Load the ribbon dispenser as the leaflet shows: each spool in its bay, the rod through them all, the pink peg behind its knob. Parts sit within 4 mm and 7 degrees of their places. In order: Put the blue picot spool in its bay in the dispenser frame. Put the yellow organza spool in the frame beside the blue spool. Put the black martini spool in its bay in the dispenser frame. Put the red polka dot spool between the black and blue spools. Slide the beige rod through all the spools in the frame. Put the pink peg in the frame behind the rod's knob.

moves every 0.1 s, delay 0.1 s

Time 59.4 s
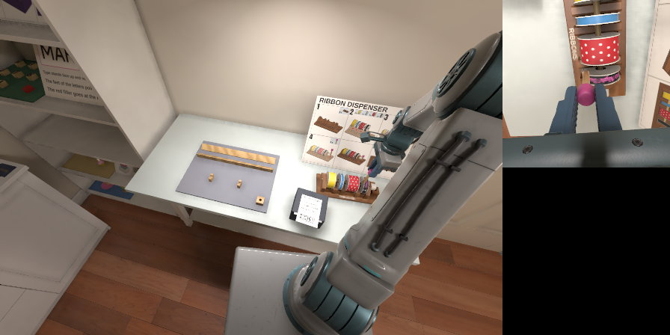C553 R613650358500600499520501598018e573532304

R548504504e526517507
R537509503500499500500
R521515502
R508515501
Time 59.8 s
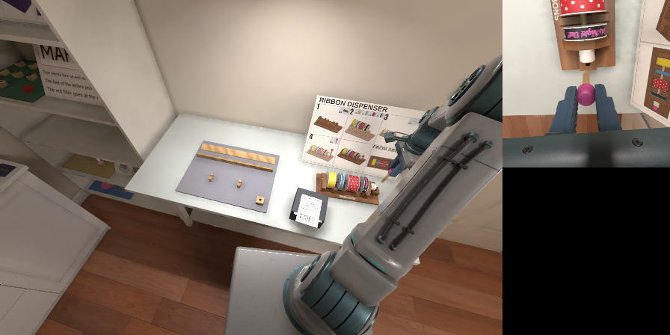C553 R631653359499600500518501598018e584539307

R502507500
hold
hold
R500500500
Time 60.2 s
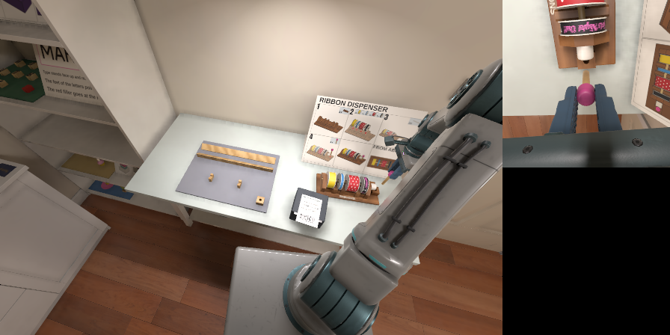C553 R632655359500600500518500598018e587541309

R499505501
R496514501
R495522501
R497525500
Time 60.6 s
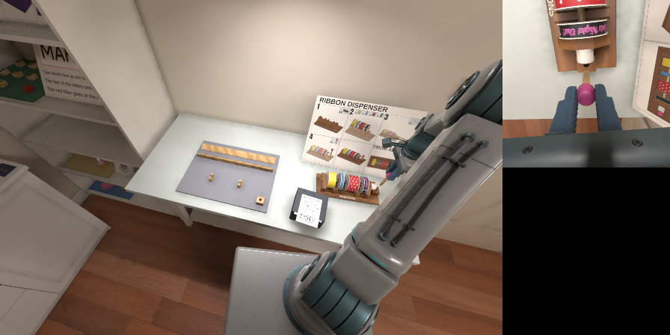C553 R631659360500600500518501598018e587542310

R500523500501500500500
R500519500
R500516500
R500514500
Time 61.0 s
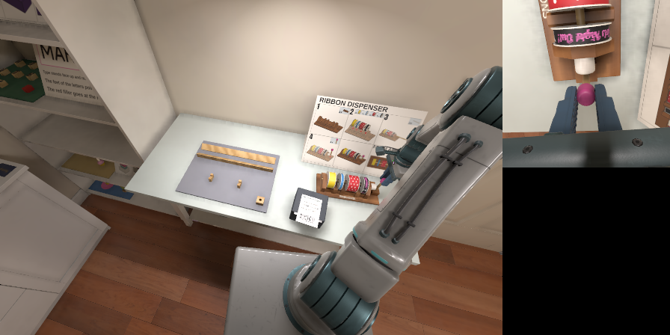C553 R631668360499600500518500598018e590546313

R500511500
hold
hold
R500501500500500500518
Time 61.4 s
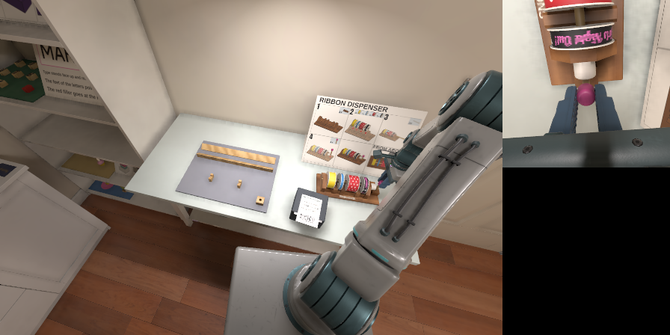C553 R631672360500600500518500598018e592549314

hold
hold
hold
R499498500
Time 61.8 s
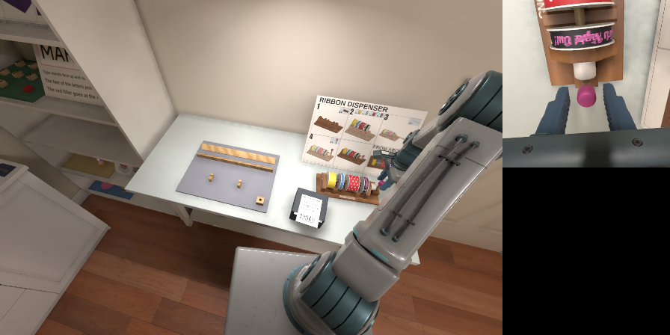C553 R631672360500600500518500598036e592549314

R500490500
R500480500
R499468498
R498460494
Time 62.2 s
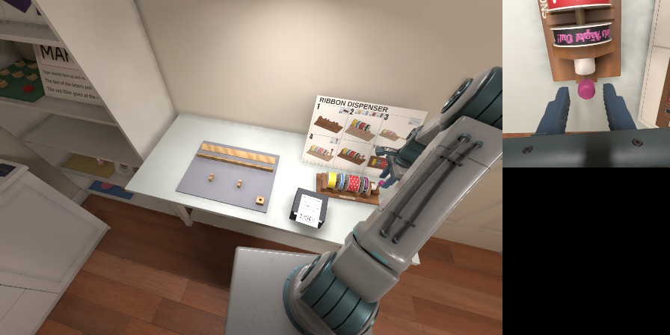C553 R631666360500600500518500598036e590547313

R496459485
R494465476
R493476476
R495486481
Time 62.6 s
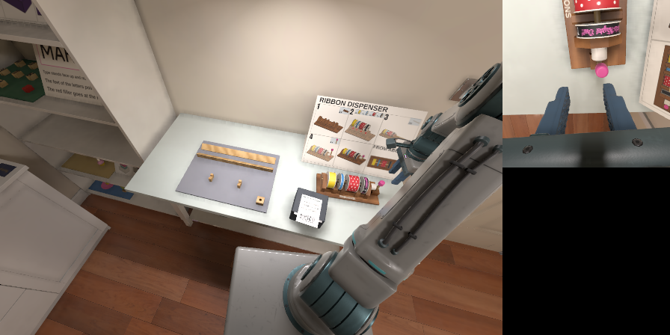C553 R629651353500600501518499598036e584537304

R497494490
hold
R500500500
hold
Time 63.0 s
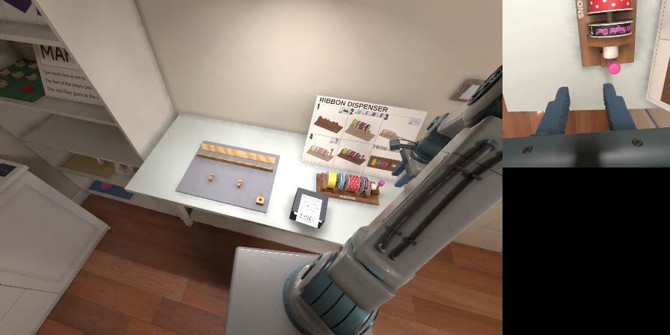C553 R628648349500600501518500598036e581533299

hold
hold
hold
hold
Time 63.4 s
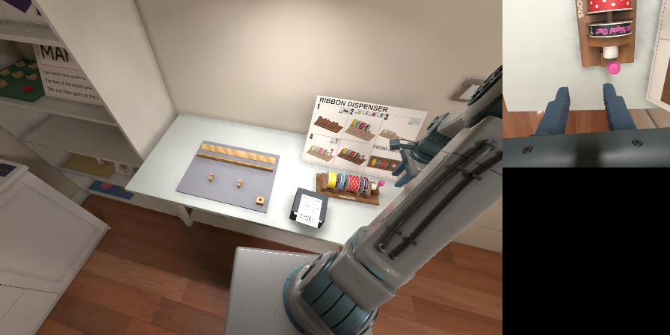C553 R628648349499600500518500598036e582533299

hold
hold
hold
hold
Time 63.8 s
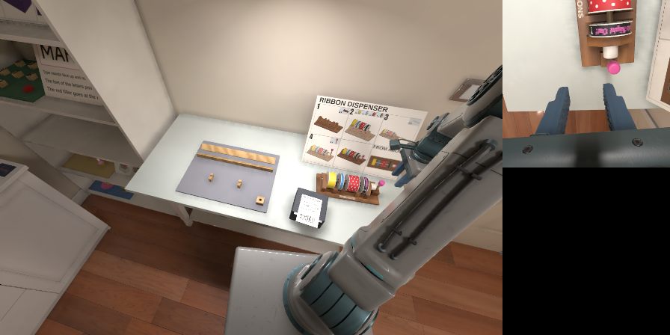C553 R628648349499600500518500598036e582533299

done
